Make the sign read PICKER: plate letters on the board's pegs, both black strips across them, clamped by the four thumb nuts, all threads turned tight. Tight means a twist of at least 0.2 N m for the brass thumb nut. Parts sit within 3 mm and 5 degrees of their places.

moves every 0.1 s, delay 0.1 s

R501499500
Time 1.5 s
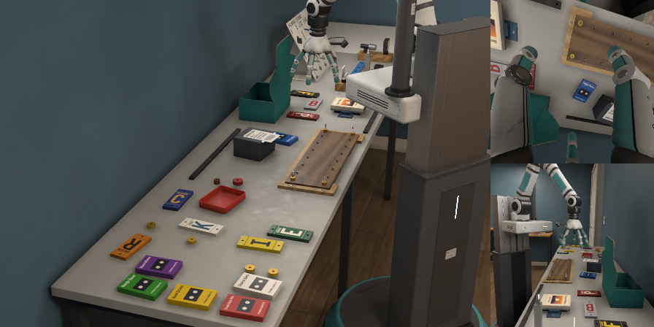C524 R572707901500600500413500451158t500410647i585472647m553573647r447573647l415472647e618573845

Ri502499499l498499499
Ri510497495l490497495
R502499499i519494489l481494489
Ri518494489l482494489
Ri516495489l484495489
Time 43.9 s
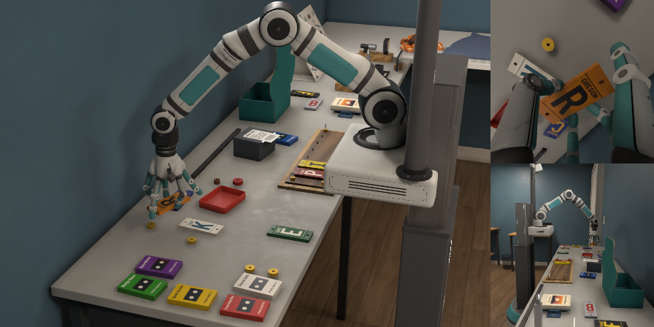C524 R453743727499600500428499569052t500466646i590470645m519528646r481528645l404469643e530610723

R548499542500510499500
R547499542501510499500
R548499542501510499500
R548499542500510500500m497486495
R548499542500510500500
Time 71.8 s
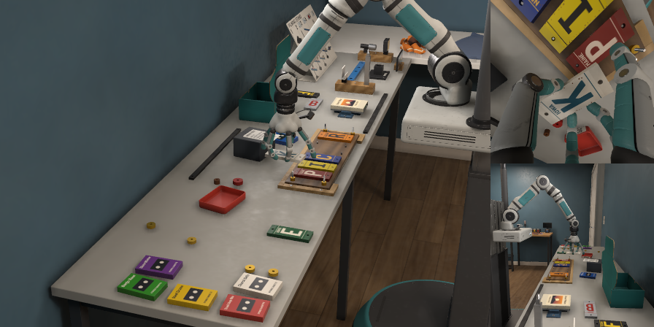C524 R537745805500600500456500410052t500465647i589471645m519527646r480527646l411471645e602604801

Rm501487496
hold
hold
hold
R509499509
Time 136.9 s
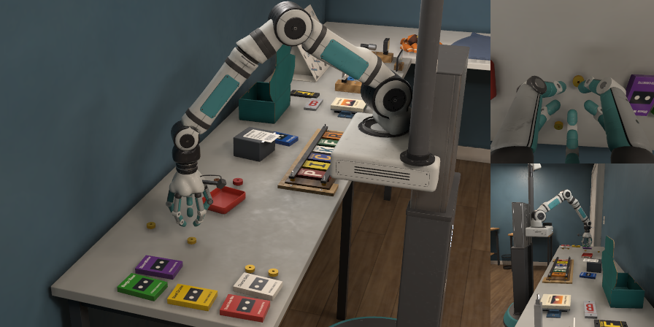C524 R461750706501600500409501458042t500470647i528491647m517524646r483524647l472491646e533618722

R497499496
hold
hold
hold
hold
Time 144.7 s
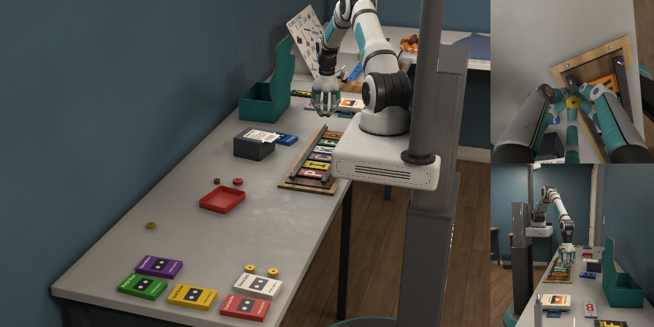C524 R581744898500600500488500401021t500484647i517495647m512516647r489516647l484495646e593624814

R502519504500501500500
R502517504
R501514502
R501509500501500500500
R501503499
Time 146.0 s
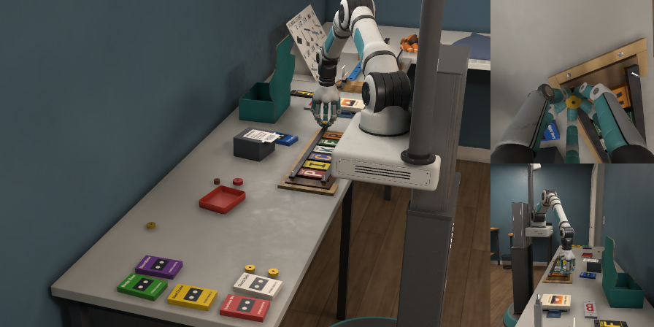C524 R582754900500600501487501401021t500484647i517494647m511516647r489516647l484495646e593631818

R501502498499522500500
R501500497500541500500
R500500497500550500500
R500501497500552500500
R500501497500553500500
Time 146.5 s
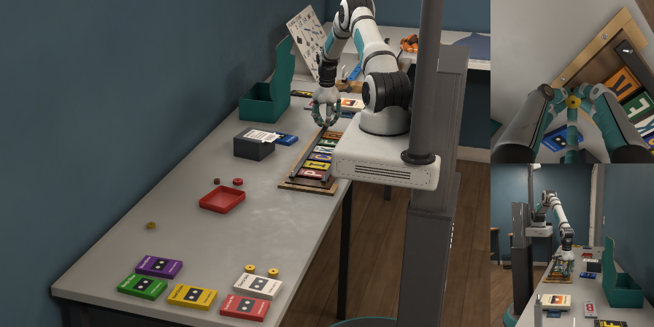C524 R582755900500600500433500426021t500483647i517494647m512515646r489516647l484495646e593632818

R500500497500553500500
R499500498499552501500
R499501498500552501500
R499500498500552500500
R499500498500552500500i483512489l516501491
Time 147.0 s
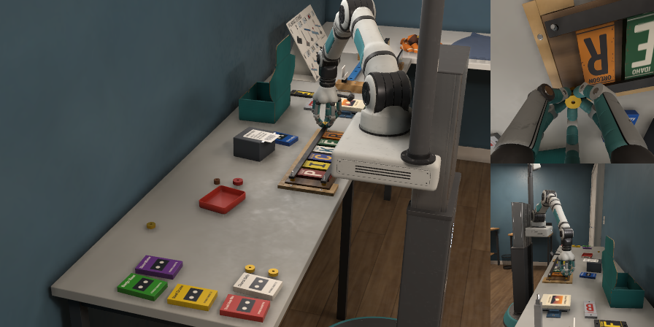C524 R582755900500600500401500515021t500483647i517494647m512515646r489516647l484495646e593632818

R499501498500553500500
R499500499500553500500
R499500499500552500500
R499500499500552501500
R499500500500552501500
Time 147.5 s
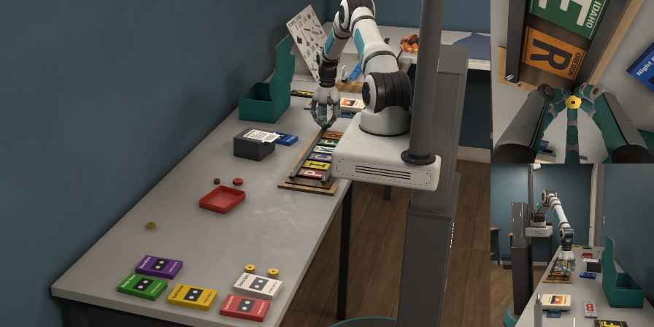C524 R582755899500600500457500590021t500483647i517494647m511515646r489516647l484495646e593632818

R499500500500553500500
R499500500500553500500
R499500500501552500500
R500500500501552500500
R500500500500552500500
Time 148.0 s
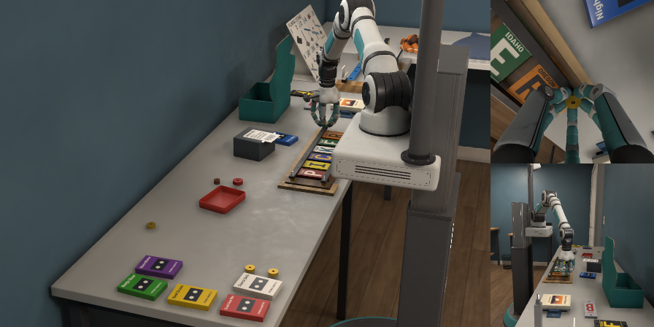C524 R582755899500600500551500586021t500483647i517494647m511515646r489516647l484495646e592632818

R500500500500553500500
R501500500500553500500
R501500500500552500500
R501500500500552500500
R501500500501552500500
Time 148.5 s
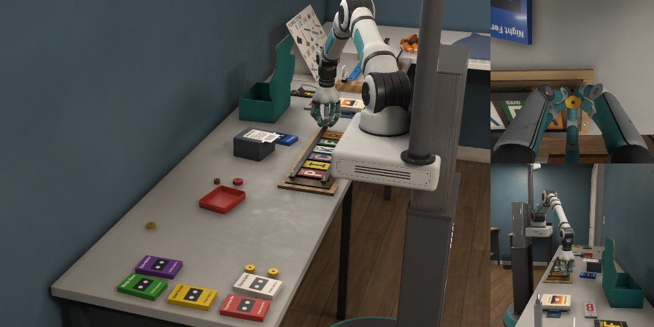C524 R581755900500600499600500506021t500483647i517494647m511515646r489516647l484495646e593632818

R501500499501553499500
R502500499500553500500t501512494i484508490m488485490r513487490l515501492
R502501499500552500500t500506497i493505496m494493496r506494496l507501497
R502501499500552500500t500499500i500501500m499500500r500500501l499500500
R501501498500539500500i501500500m500501500r500501500
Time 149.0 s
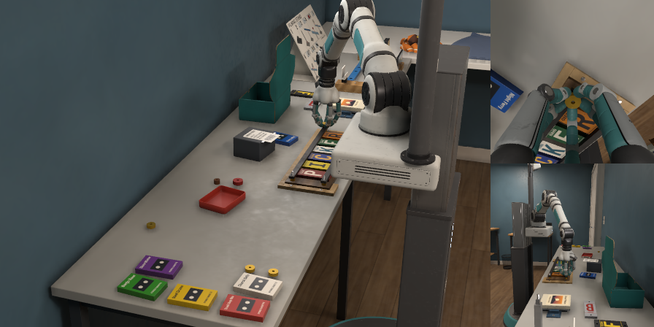C524 R581755900500600500561500421022t500483647i517494647m512516647r488516647l483495646e593632818

R501501498500518500500m500501500
Rt500500499i501501499m501501499r500501499l500499499
Rt500498499i502500499m501501499r499502499l499499499
Rt500494500i506499500m503504500r497505500l495498500
R501499499500497500500t500492499i507499500m503505500l493497500
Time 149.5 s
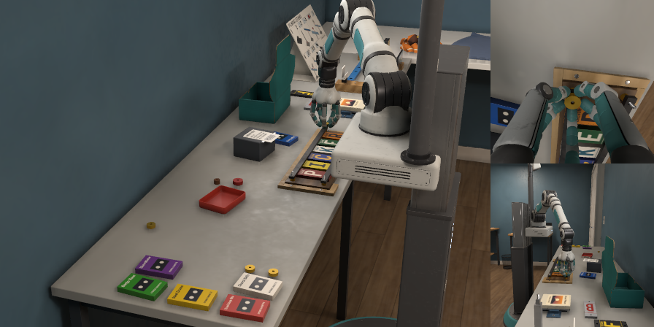C524 R582756900500600500539500408026t500480647i520492647m513517646r487518647l481494646e593632818

R501498499500485500500t500495500i505500500m502503501r498502500l495498501
R501498499500471500500t500499500i501500500m501501500l498499501
R501498499500459500500t500501500m500499500
R500499499500452500500
R500499499500449500500
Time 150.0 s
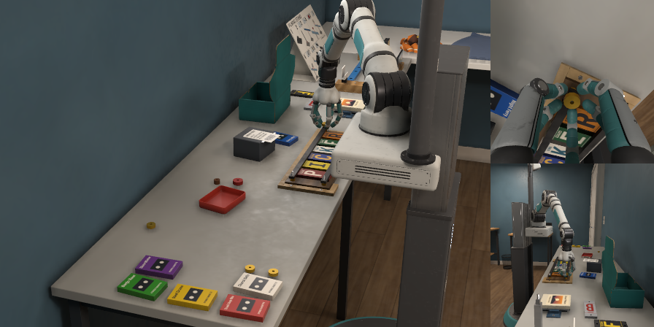C524 R582755900500600500578500437035t500475647i524492647m515521647r485520647l476492647e593632818

R500498499500449500500
R501498499500449500500
R501499499500448500500
R500499498500448500500
R500498499500449500500
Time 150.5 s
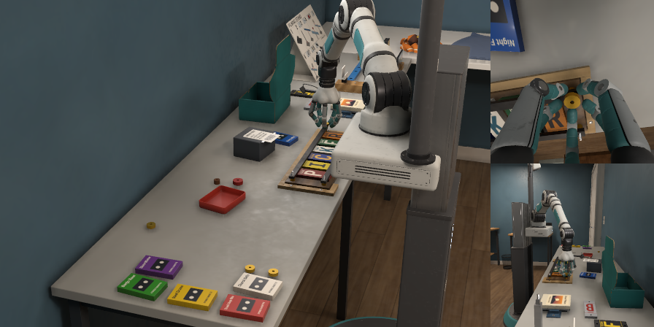C524 R582755900500600500596500529034t500475647i524492647m515520646r485520647l476492647e592632818

R500498499500449500500
R501499499500449500500
R501499499500448500500
R501498499500448500500
R500498499499449500500
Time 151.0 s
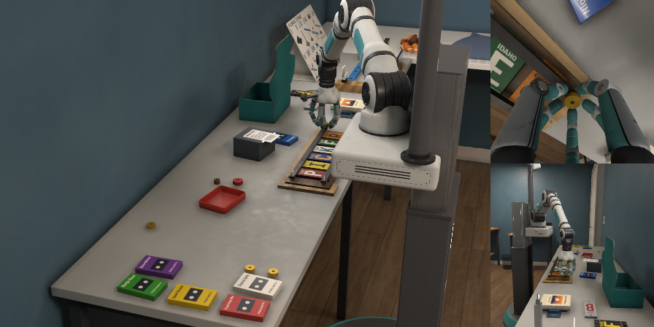C524 R582755900500600500530500596034t500475647i524492647m515520646r485520647l476492647e592632818

R500499499499449500500
R500499499500448500500
R501499499500448501500
R501498498500449500500
R501499498500449500500
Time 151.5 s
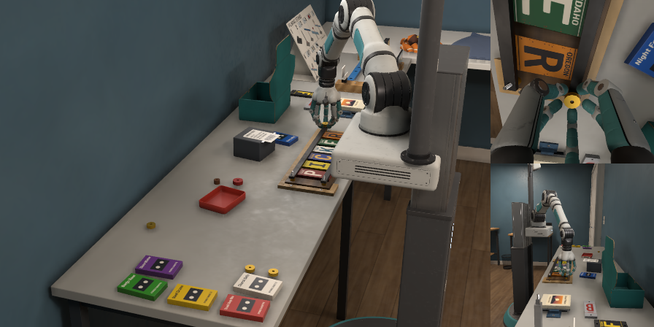C524 R582755900500600500438500578034t500475647i524492647m515520646r485520647l476492647e593632818

R500499499500449500500
R500499499500449500500
R500498499500448500500
R500498499500448500500
R500498499500449500500
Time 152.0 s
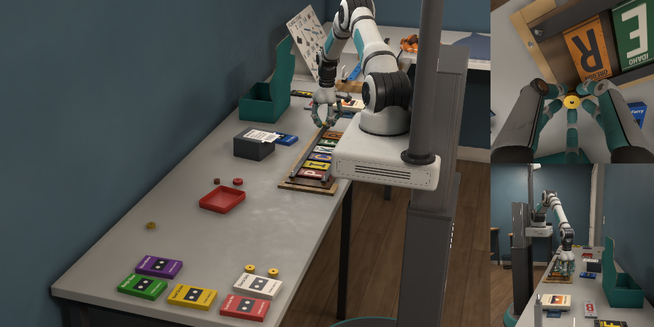C524 R582755900500600500400500492034t500475647i524492647m515520646r485520647l476492647e592632818

R501499499500449500500
R501499499500448500500
R501499499500448500500
R500498499500449501500
R500498499500454501500t500502500i498501500m499499500r502498500l503501500
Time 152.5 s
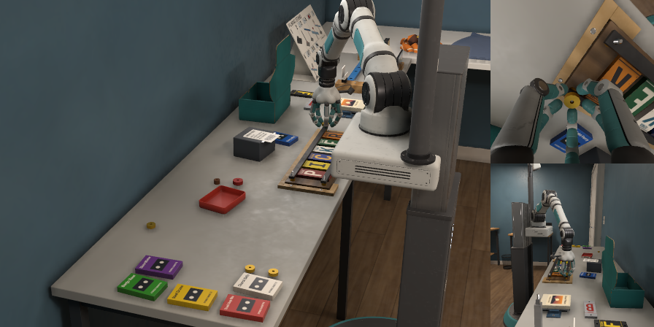C524 R582755900500600500451500413034t500475647i524492647m515520646r485520647l476492647e593632818

R501499499500471500500t500505500i495502500m497496500r503496500l506502500
R501499499500489500500r503496500
R500499498500497500500t500505500i495502500m497496500r503496500l506502500
R500499499500498500500t500505500i495502500m497496500r503495500l506502500
Rt500500499i495502500m497496500r503495500l501501499
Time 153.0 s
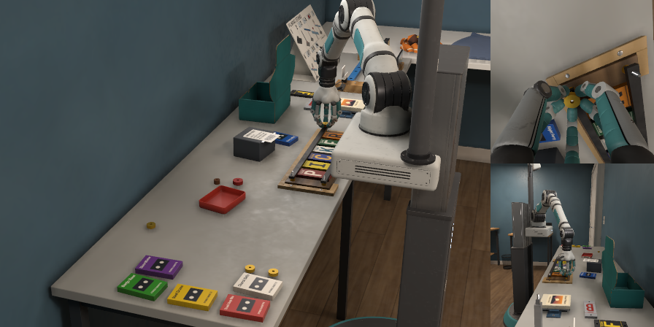C524 R582755900500600499486500401025t500480647i519494647m512516647r488516647l481494648e592632818

R501499498500504500500t500503498i496501498m497497498r503496498l505502497
R501499498501523500500t500508496i489503494m494491494r507491493l512504493
R500499499501542500500t500511495i487504492m493490493r508489492l516505492
R500499499500550500500t500511495i487505492m492490493r508488492l516505491
R500499499500551500500t500512494i485506491m491488492r508486491l518505490
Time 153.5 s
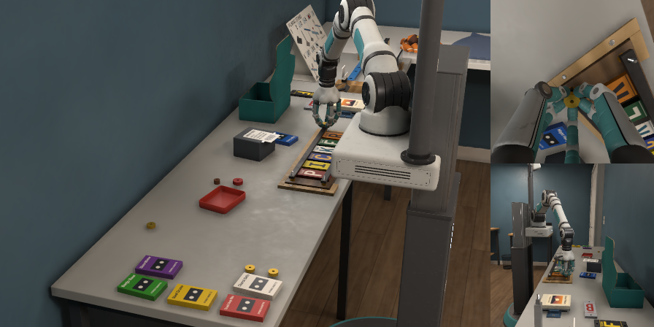C524 R582755900500600500446500416021t500481646i517493647m511514646r490516647l483495647e593632818

R501498499500552500500t500513493i483507489m489487490r509484489l520505488
R500498499500552500500
R500498499500552500500
R501498499500552500500i484508490r508483490l519504489
R501498499500552500500
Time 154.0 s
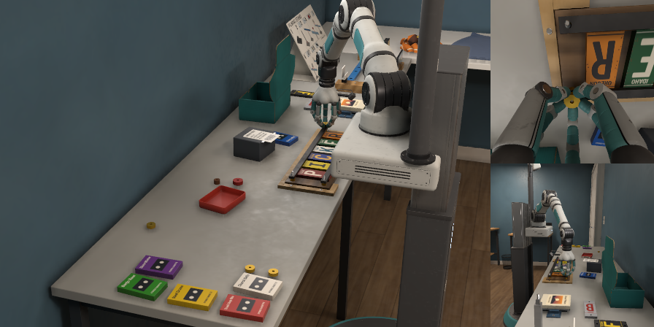C524 R582755900500600500400500497020t500481646i516494646m511514646r490515646l483495647e593632818

R501498499500552500500
R501498499500552500500
R501498499500551500500
R501498499500551500500
R501498499500552500500
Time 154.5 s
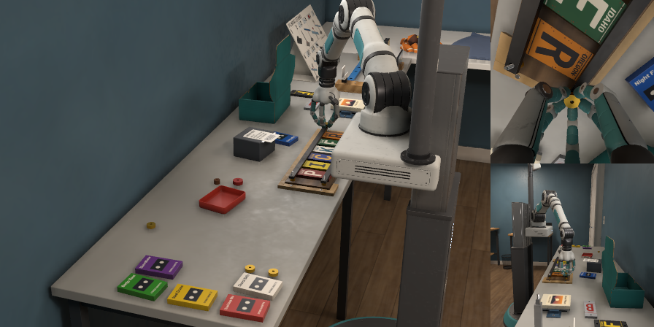C524 R582755900500600499442500581021t500481646i517494646m510515646r490515647l483494647e593632818

R501498499500552500500
R501498499500552500500
R501498498501552500500
R501498498501552500500m491486491r508483489
R501498499500552500500
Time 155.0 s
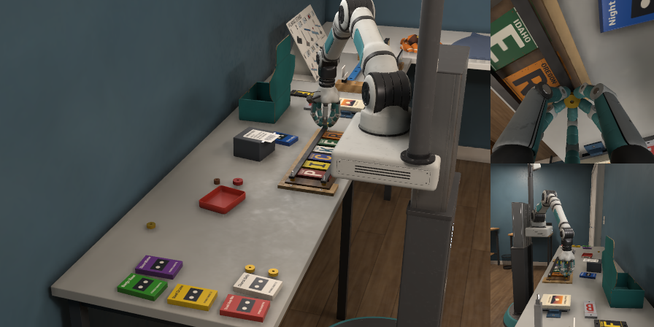C524 R582755900500600500535500594021t500481646i517495646m510515646r490515647l483494647e593632818

R500498499500552500500
R500498498500551500500
R500498498500551500500
R500498498500552500500
R500498498500552500500
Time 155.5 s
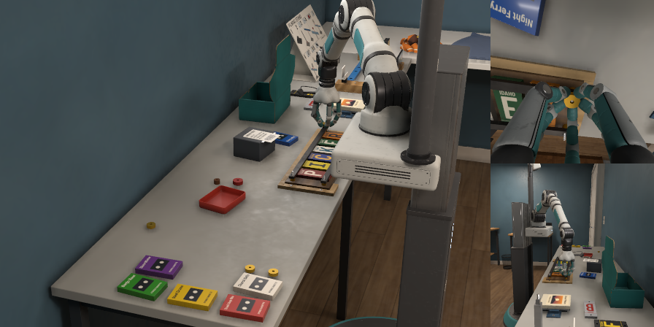C524 R582755900500600499597500523021t500481646i517494646m510515646r489515646l483494647e593632818

R500498498500552500500
R500498498500552500500
R500498498501552500500t500511495i486506492m492488492r507485491l517504491
R500498498501552500500t500504498i494503497m497495497r503493497l507502497
R500498499500551500500t500499500i501500500m500501500r500501500l499500500
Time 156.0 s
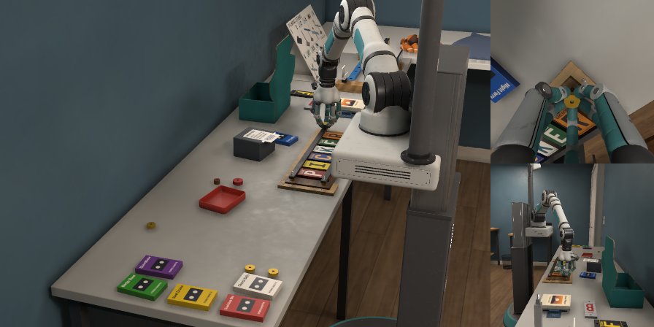C524 R582755900500600500573500432021t500481647i517494646m511515646r489515646l483494647e593631818

R500498499500536500500
R500499499500515500500m500501500r499500500
Rt500499499i500500499r499500499l500499499
Rt500498499i502500499m501501499r498501499l498499499
Rt500495499i505499499m503504499r496503499l494497499
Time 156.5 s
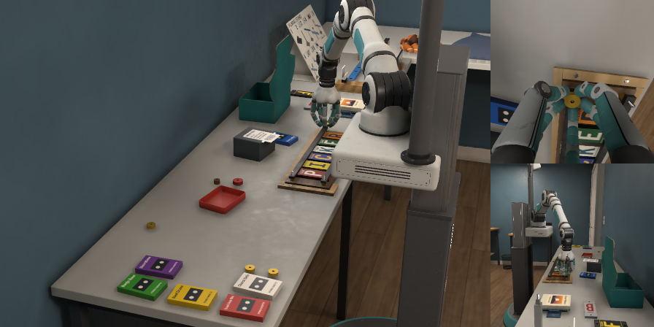C524 R582755900500600500539500408025t500479646i519493647m512516647r489517647l481494647e593632818

R500499499500496500500t500496501i506499500l495498500
R500498499500484500500t500498501i504499501m502503501
R500498499500470500500r499501501
R501499499500458500500
R501499499500451500500i499500500
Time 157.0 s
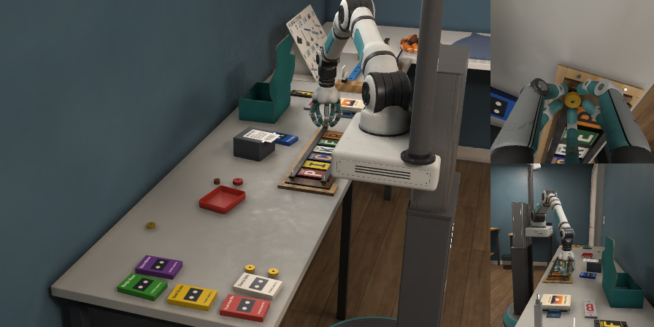C524 R581755900500600500566500425034t500475647i525492647m515520647r485520646l476492646e592632818

R501499499500449500500
R500499499500449500500
R500499499500449500500
R500498499500448500500
R501498498500448500500
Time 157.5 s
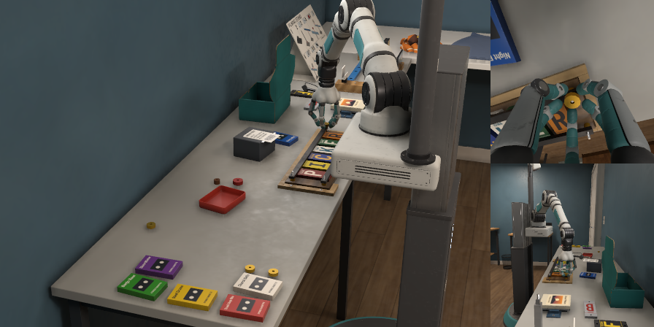C524 R582755900501600500599499511034t500475647i524492647m515520647r485520647l476492646e592632818

R501499498500449500500
R501499499500449500500
R500499499500448500500
R500499499500448500500
R500499499500449500500
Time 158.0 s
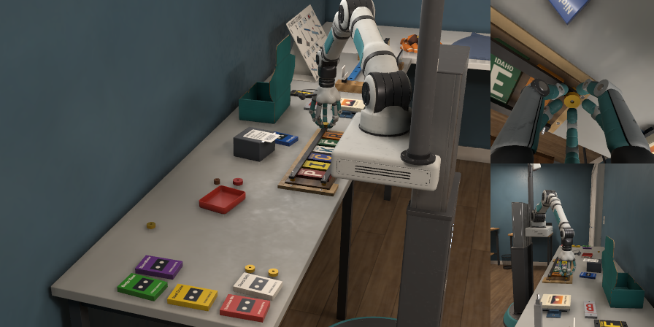C524 R582755900501600500546500589034t500475647i524492647m515520647r485520647l476492646e592632818

R501499499500449500500
R501498499499448500500
R500498499499448500500
R500499499500449500500
R500499499500449500500
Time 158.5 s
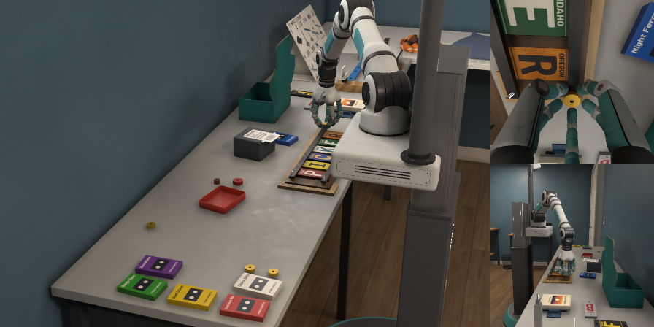C524 R582755900500600500452500588034t500475647i524492647m515520647r485520647l476492646e592632818

R501499499500448500500
R501499499500448500500
R501499499500449500500
R500498499500449500500
R500499499500449500500
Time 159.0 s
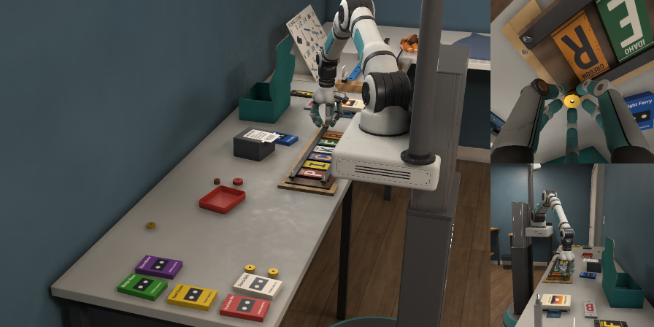C524 R582755900500600500400500510034t500475647i524492647m515520647r485520647l476492646e592632818

R500499498500448500500
R500499498500448500500
R500498499500449500500
R501498499500449500500
R501499499500448500500
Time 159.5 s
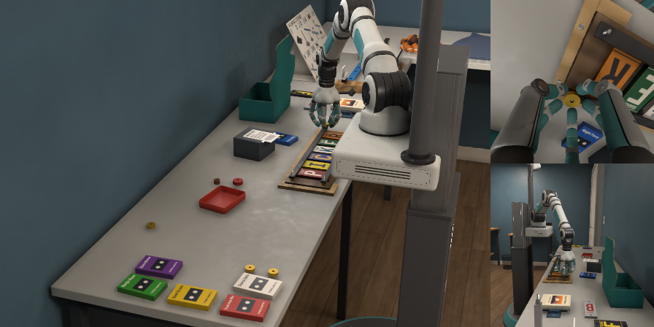C524 R581755900500600500436500423034t500475647i524492647m515520647r485520647l476492646e592632818

R501499499500455500500t500503500i497501500m498498500r502498500l502501500
R500499499500474500500t500505500i495502500m497496500r504496500l504502500
R500499499500490500500t500505500i495502500m497495500r504495500l505502500
R500499499500497500500t500505500i495502500m497495500r503495500l505502500
R501499499500498500500t500505500i494502500m497495500r503495500l505501500
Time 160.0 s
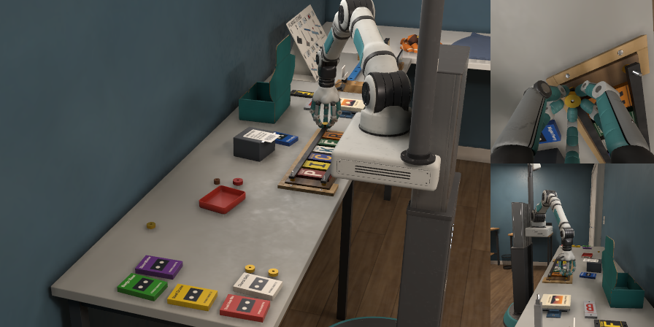C524 R582755900501600500485500401024t500480647i519494647m512517647r489516647l481494647e592632818

Rt500500499i499500499m500499499r504495499l505502500
R500499499501505500500t500503498i496501498m498496498r502497498l502501499
R500499499501525500500t500508496i490503494m494490494r507491494l509503495
R501499499500544500500t500512495i484505492m490487492r508488492l513504493
R501499499500551501500t500512494i484506491m490487491r508487491l513504492
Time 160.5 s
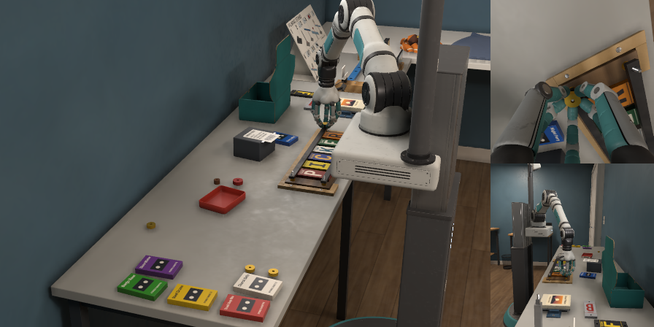C524 R582755900501600500462500407021t500481647i518494647m512516647r490515647l483495647e592632818

R501499499500551500500t500513493i482507490m489485490r510485490l515504491
R500498498500552500500t500514493i481507489m489483489r510483489l517505490
R500498498501552500500l516505490
R500498498501552500500l516506490
R500498499500552500500r511484489
